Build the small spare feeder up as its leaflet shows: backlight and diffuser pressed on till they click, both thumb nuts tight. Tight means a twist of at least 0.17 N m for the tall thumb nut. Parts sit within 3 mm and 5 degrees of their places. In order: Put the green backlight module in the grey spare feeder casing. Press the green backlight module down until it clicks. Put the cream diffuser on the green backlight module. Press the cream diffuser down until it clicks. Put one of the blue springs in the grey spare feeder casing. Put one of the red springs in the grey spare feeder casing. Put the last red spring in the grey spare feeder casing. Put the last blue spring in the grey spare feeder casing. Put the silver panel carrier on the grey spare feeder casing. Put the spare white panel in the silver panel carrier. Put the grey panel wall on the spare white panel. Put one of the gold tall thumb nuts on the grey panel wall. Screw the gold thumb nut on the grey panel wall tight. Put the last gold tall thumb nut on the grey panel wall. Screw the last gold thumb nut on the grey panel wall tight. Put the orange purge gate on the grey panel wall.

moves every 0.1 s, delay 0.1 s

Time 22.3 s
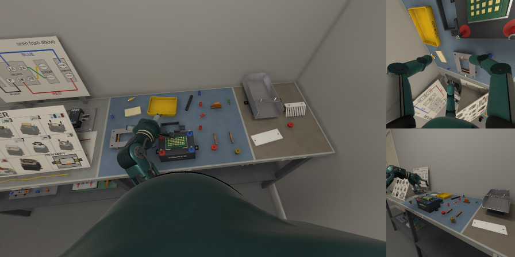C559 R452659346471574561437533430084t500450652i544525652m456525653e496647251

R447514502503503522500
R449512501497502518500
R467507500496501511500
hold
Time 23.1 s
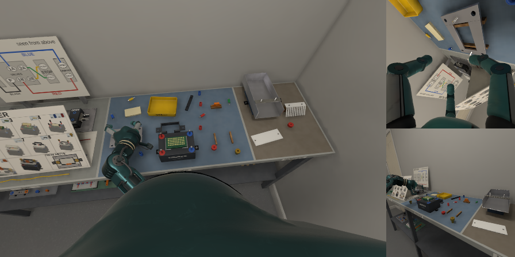C559 R428665347452557567425513435084t500450652i544525652m456525653e491646254

B520500500
R499501502 B535500500
B548500500
B557500500
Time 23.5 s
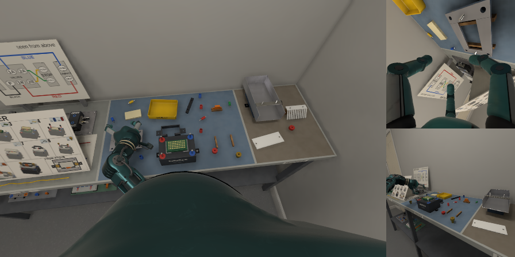C559 R428665348452557567425514435084t500450652i544525652m456525653e491646257

B562500500
B563500500
B560500500
B554500500
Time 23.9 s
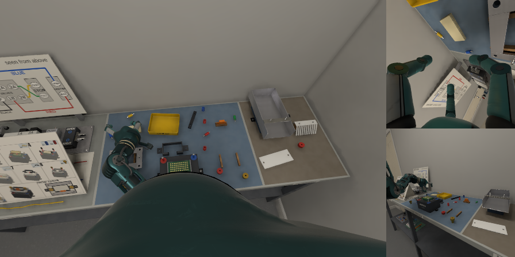C559 R428665347452557566425513435084t500450652i544525652m456525653e491646253

B545500500
B532500500
B517500500
hold
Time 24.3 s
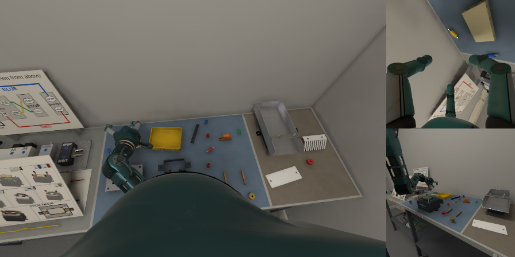C559 R428666346452558566425513435084t500450652i544525652m456525653e491646253

hold
hold
hold
hold
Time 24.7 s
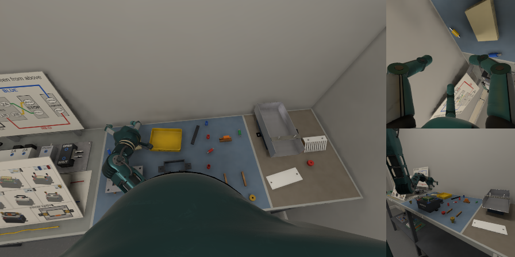C559 R428665348452557567425513435084t500450652i544525652m456525653e491646255

hold
hold
hold
hold
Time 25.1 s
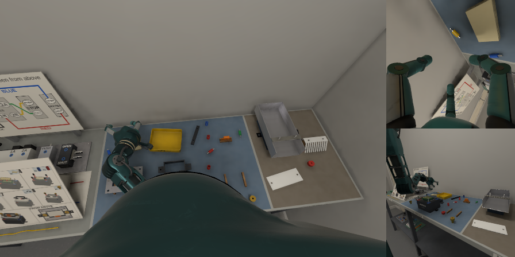C559 R428665347452557566425513435084t500450652i544525652m456525653e491646254

hold
R499514503491500493500
R499527505481500486500
R498526504474500482500
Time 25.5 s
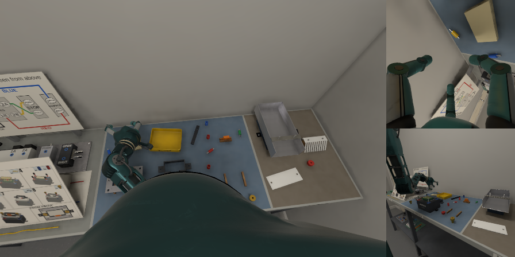C559 R427667347454561564426513434084t500450652i544525652m456525653e489646256

R498518503472500480500
R498512502472500479500
R498511502472500479500
R498512502473500481500
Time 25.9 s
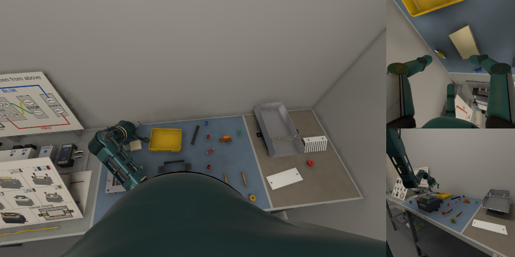C559 R428677348475590535428507431084t500450652i544525652m456525653e475640270

R498513503475500482500
R499509502482500487500
R500504500491500494500
R501501499
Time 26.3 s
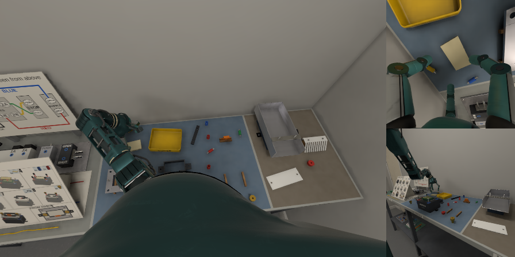C559 R427682348498600502429500429084t500450652i544525652m456525653e461626286

hold
R501499500501500500500
hold
R500504500
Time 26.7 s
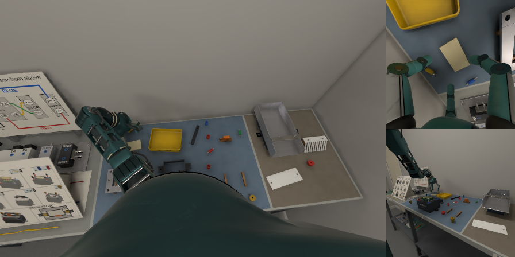C559 R428682348500600500429500429084t500450652i544525652m456525653e460625288

R500514499
R502525498
R502529498
R501526499
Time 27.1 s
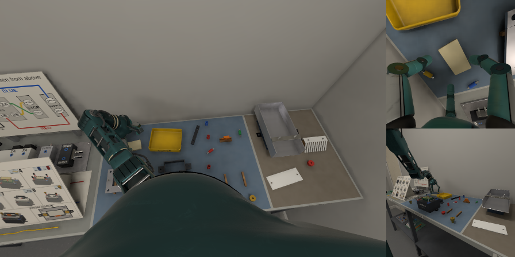C559 R428687347500600500429500429084t500450652i544525652m456525653e461625287

R500515499
R500505500
hold
Rt500503500i497498500m503498500
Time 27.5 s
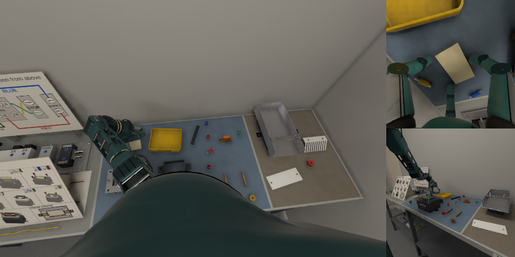C559 R428694347500600500429500429084t500450652i544525652m456525652e460625288

Rt500509500i492495500m508495500
Rt500512500i489494500m510494500
Rt500511500i490494500m510494500
Rt500505500i496498500m504498500
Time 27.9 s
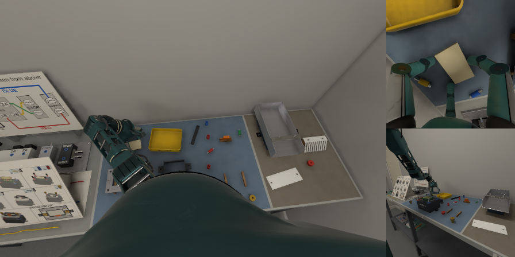C559 R428694347499600500429500429071t500458652i539523652m461522652e460625288

Rt500499500i501500500m504498500
Rt500501500i499499500m501499500
R501503499t500505499i494497499m506497499
R501502498500500499500t500510498i489494498m509495498
Rt500510497i487492497m511493497
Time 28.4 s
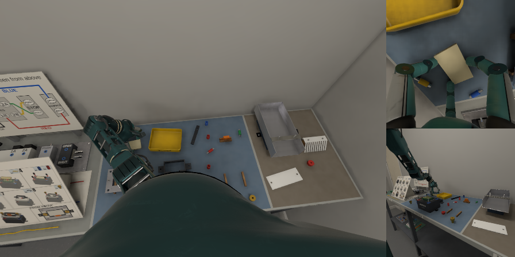C559 R428694347500600500429500429063t500462652i537522652m466520652e460625288

R501499499t500508498i488493498
R501492499
R501483500i487492498m506497499
R500472500i487492497m505498499
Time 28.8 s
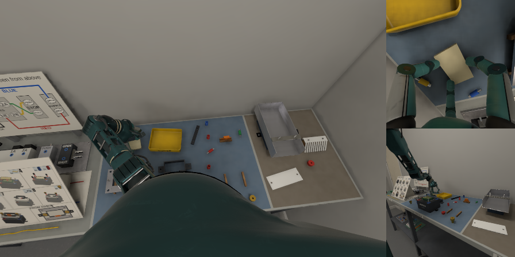C559 R428692346500600500429500429057t500466651i537521652m470517651e461625287

R500469500i488492497m505498499
R500479500m506498499
Rm506498499
Ri487492497m506499499
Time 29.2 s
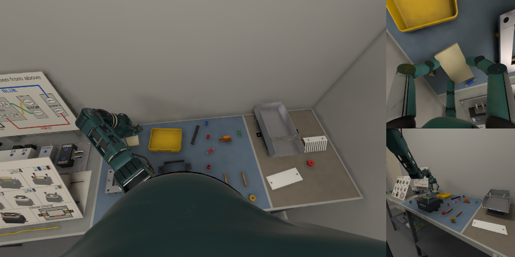C559 R428682347500600500429500429058t500466651i538522652m470517652e461626286

Ri487492497m506499498
R500498500502500502500i487492497m507499498
R501493499511500508500i487492497m507500498
R502488498520500514500i487491497m506500499
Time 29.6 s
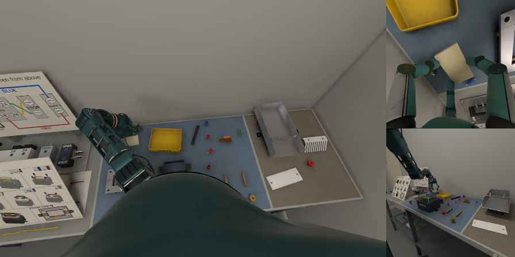C559 R428682347498600503429501429058t500466651i538522652m470517651e462627286

R503486496526500518500i487491497m506500499
R503486496528500520500i487491497m506501499
R502488497529500521500t501504499i487491497m506501499
R501487498529500521500i487491497m506501499
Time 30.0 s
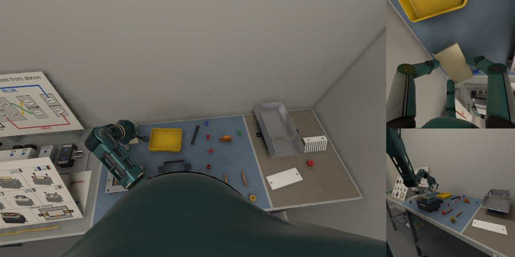C559 R428676347474589538428508431058t500466651i538522652m470517651e475640271

R501479497527500520500i487491497m506501499
R501472497524500518500i487491497m506501499
R500478498516499512500i487491497m506502499
Ri488491497m506502499
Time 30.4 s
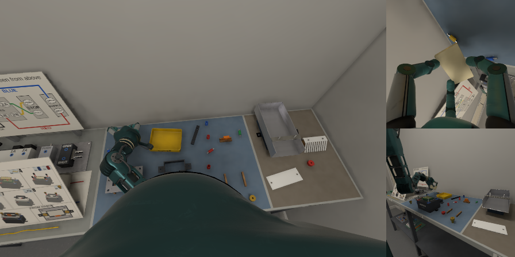C559 R428666347454560565425513435058t500466651i538522652m470517651e489646256

R500499501i488491497m506502499
Ri488491497m506503499
Ri488491497m506503499
Ri488491497m507503499
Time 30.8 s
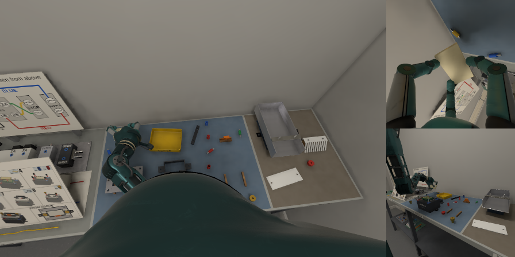C559 R428665347452558566425514435058t500466651i538522652m470517651e491646254

Ri488491496m507503499
Ri488491496m507503499
R500501500i488490497m507503499
Ri488490497m507503499
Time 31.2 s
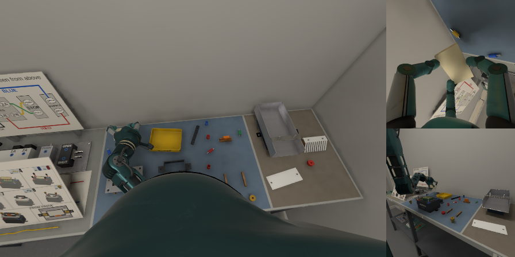C559 R428665347452558566425514435058t500466651i538522652m470518651e491646254

Ri488490497m507503499
Ri488490497m507503499
Ri488490497m507503499 B498500500
Ri488490497m506503499 B489500500
Ri488490497m506503499 B476500500
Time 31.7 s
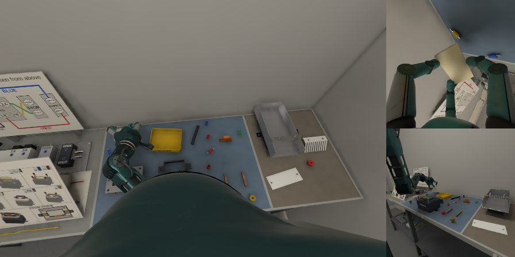C559 R428665346452558566425514435058t500466651i538522652m470517651e491646254

Ri488490497m506503499 B462500500
R501496495501501500500i488490497m507503499 B450500499
Ri488490497m507503499 B441500499
Ri488490497m506503499 B436500499
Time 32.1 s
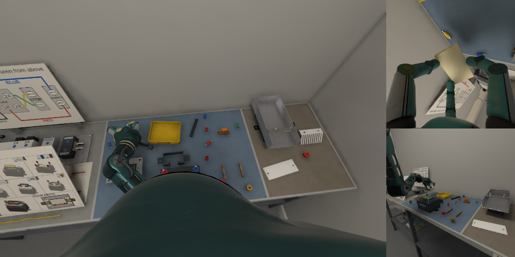C559 R429665346453558567425514435058t500466651i538522652m470518651e491646253

R500500499i488490497m506503499 B435500499
Ri488490497m506503499 B436500499
Ri488490497m506503499 B441500499
Ri488490497m506503499 B448500500
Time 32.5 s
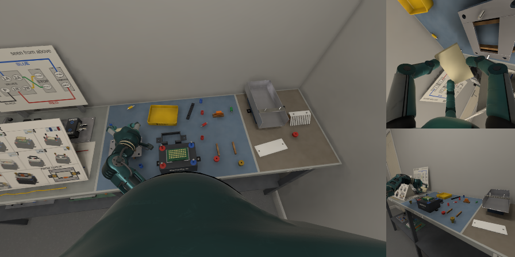C559 R428665347453557567425514435058t500466651i538522652m470518651e491646254

Ri488490497m506503499 B458500500
Ri488490497m506503499 B471500500
Ri488490497m506503499 B486500500
Ri488490497m506503499
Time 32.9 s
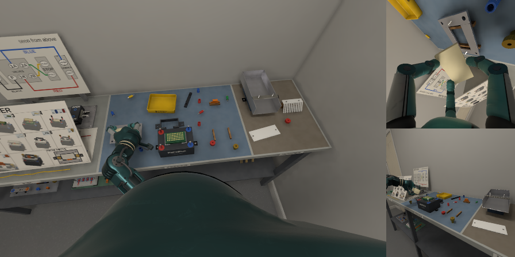C559 R428664347453557567425514436058t500466651i538522652m470518651e491647256

Ri488490497m506503499
Ri488490497m506503499
Ri488490497m506503499
Ri488490497m506503499
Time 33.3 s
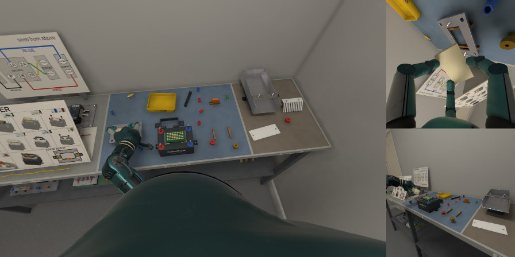C559 R428665346453558567425514435058t500466651i538522652m470518651e491646253

Ri488490497m506503499
Ri488490497m506503499
Ri488490497m506503499
Ri488490497m506503499
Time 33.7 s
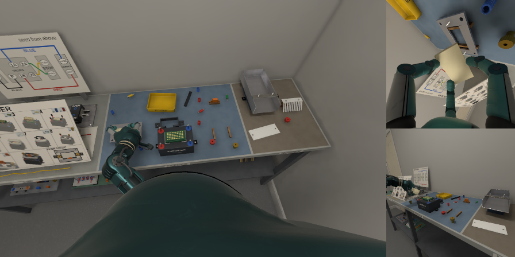C559 R428665347453557567425514435058t500466651i538522652m470518651e491646254

Ri488490497m506503499
R507497500500501499500i488490497m506503499
R527490503501503496500i488490497m506503499
R546483507499505493500i488490497m506503499
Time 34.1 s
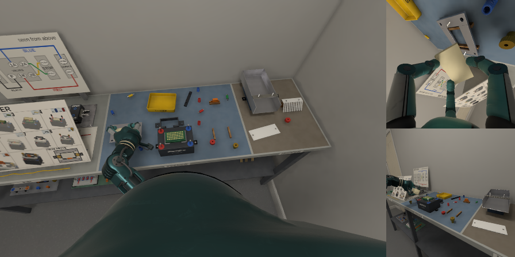C559 R429665347454558567425514436058t500466651i538522652m470518651e491646254

R556481509493507489500i488490497m506503499
R556484510487507486500i488490497m506503499
R552493509480507484500i488490497m506503499
R548501507475506484500i488490496m506503499
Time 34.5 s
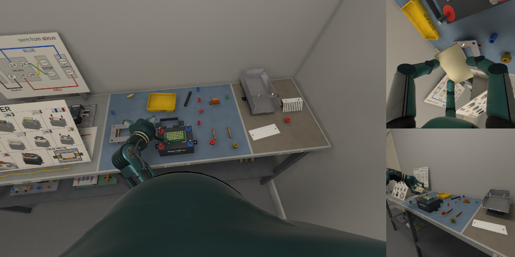C559 R450658350468569565422520441058t500466651i538522652m470518651e493647254

R542505504472505485500i487489496m506503499
R539507502470504487500i486489496m506503499
R536508501470503489500t500495502i500500503m498501502
R533511500471502490500t500494502i506503504
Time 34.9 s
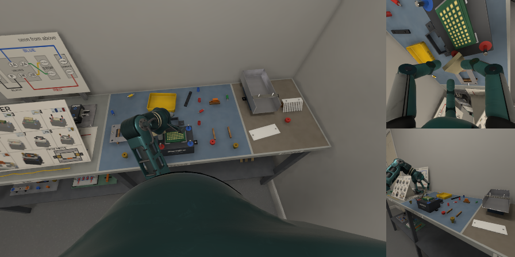C559 R469660351488593535421513440045t500470651i526515649m472516650e488643270

R526518500475502493500
R518521499482502495500t500499500
R509514499491501497500
hold
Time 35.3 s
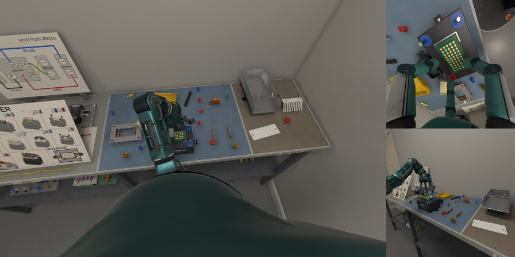C559 R481667349498600500420499440055t500464652i531518653m469518653e487638282

R500500500500500500500
hold
R500500500
hold
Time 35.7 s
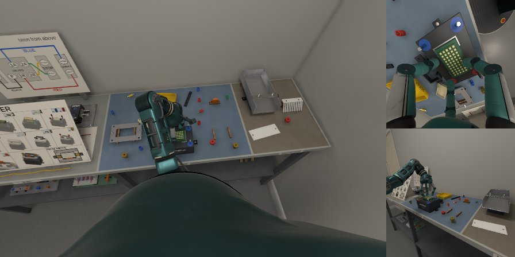C559 R482668349499600498420498440055t500464652i531518653m469518653e487637283

hold
hold
hold
R491490495505493501500t500498500i502501500m498501500
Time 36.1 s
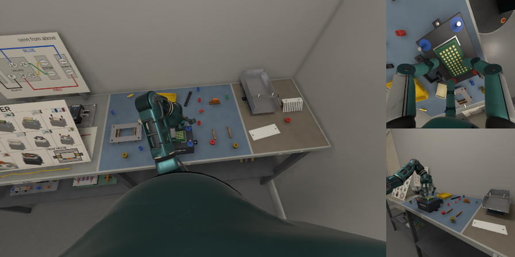C559 R481668349499600498420498440055t500464652i531518653m469518653e487638283

R481482490511486502500t500493500i506503500m494504500
R472482483519479504500
R466488478524475505500
R464492473526472505500
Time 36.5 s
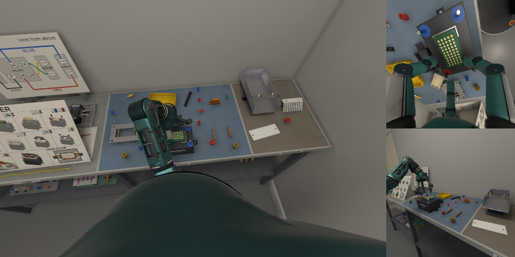C559 R475663346496599512432506427065t500458652i535520653m465520653e488641274

R463495471525470504500
R461500468521466502500
R461505467516466499500
R474505477509477499500
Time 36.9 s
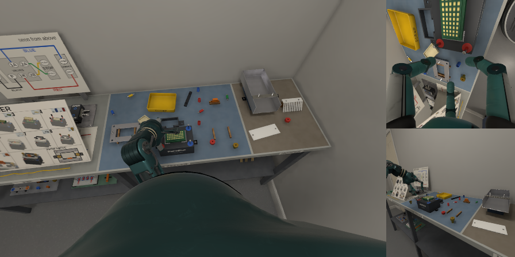C559 R459661336480590540467532411068t500457652i537521653m463521653e497647250

R489503490
hold
R499501501
R500501501500500500500
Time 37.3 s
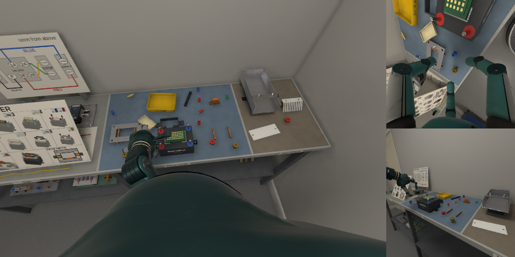C559 R452662329473587542485539409068t500457652i537521653m463521653e503647243

hold
B503500500
B513500500
B528500501
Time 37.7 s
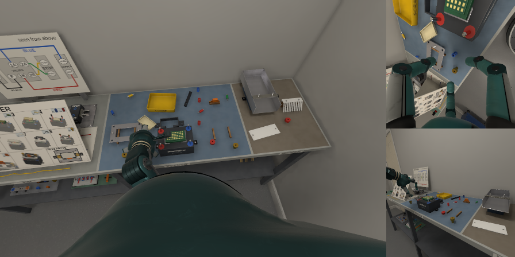C559 R452662330473586542485540409068t500457652i537521653m463521653e503647243

B542500501
B553500501
B560500501
B563500502
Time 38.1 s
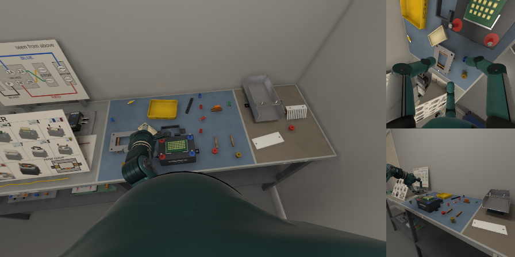C559 R452662330473586542485540409068t500457652i537521653m463521653e503647244

B562500502
B557500501
B548500501
B535500501
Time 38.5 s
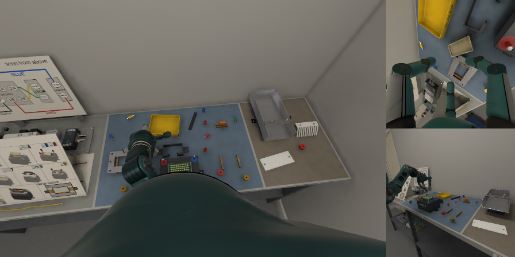C559 R452662329473587542485539409068t500457652i537521653m463521653e503647243

B522500501
hold
hold
hold
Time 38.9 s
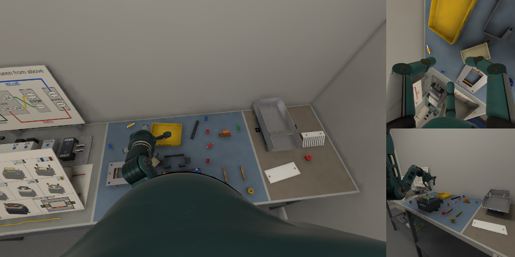C559 R452662329473587542485539409068t500457652i537521653m463521653e503647241

hold
hold
hold
hold
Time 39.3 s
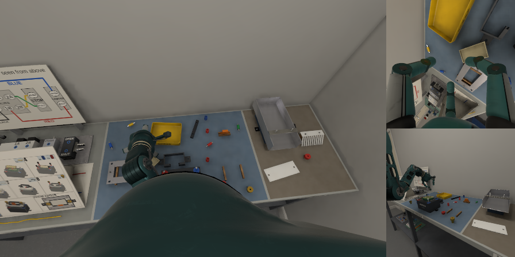C559 R452662330473587542485540409068t500457652i537521653m463521653e503647243

hold
hold
hold
R501516502491500495500
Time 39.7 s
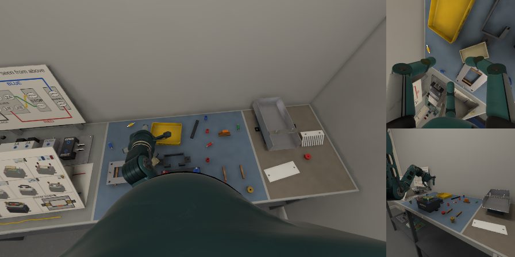C559 R452662330473587542485540409068t500457652i537521653m463521653e503647243

R501530504482500490500
R500529504475500486500
R499521503473500484500
R498515503472500483500
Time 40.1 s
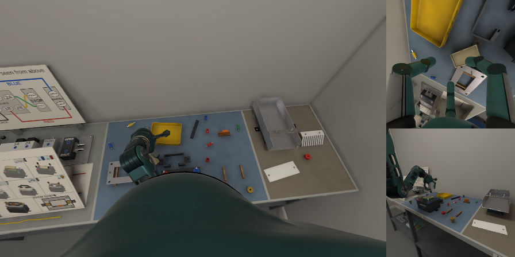C559 R452671330484596523489521403069t500457652i537521653m463521653e496647252

R498514503472499483500
R499512503472499484500
R499511503473500485500
R499507502483500490500
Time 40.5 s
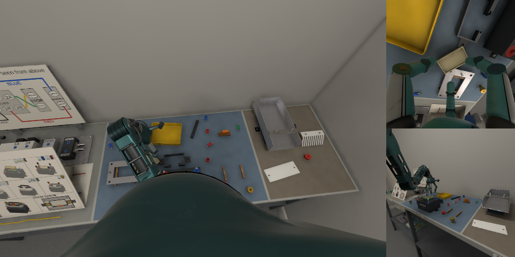C559 R453677330507598483490483402069t500457652i537521653m463521653e482641272

hold
hold
hold
hold
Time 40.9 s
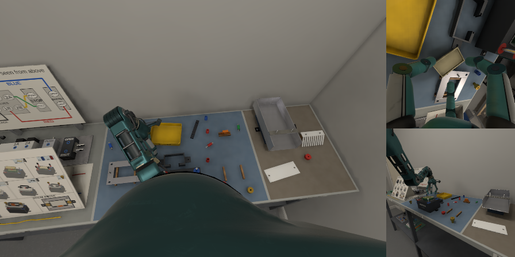C559 R453679329516593468488469406069t500457652i537521653m463521653e478637279

hold
hold
hold
R500500500
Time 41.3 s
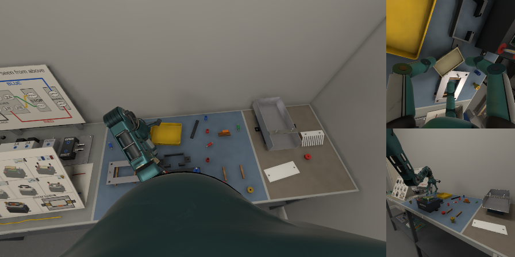C559 R452679330515594468488470405069t500457652i537521653m463521653e478637279

hold
hold
hold
R498509497499501500500
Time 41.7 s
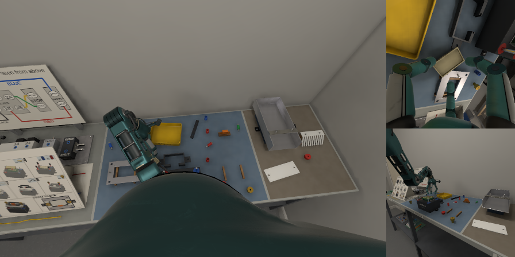C559 R452679330515594468488470405069t500457652i537521653m463521653e478637279

R497517495498501500500
R497519495
R498516497
R498514498
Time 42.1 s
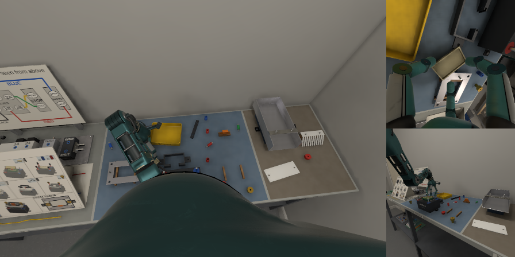C559 R452684328515593466488468406069t500457652i537521653m463521653e478638278

R498513498
R498508499
hold
hold
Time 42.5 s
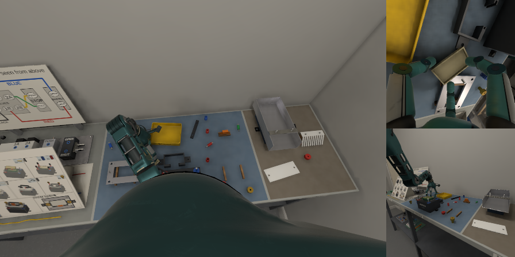C559 R451689328515593466488468406068t500457652i537521653m464521652e478638277

Rt500503500i497498500m502499500
Rt500508500i493496500m507496500
Rt500502500i498499500m501499500
Rt500504499i494497498m507496499
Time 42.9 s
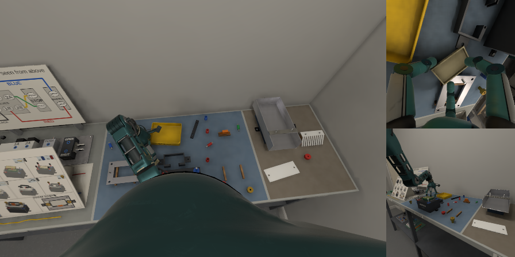C559 R450689328515593466488468406063t500461652i534520653m465520652e478638277

Rt500508498i490494497m511494498
Rt500510498i488493497m513493497
Rt500509498
R500500500t500509498i495497499m511494497
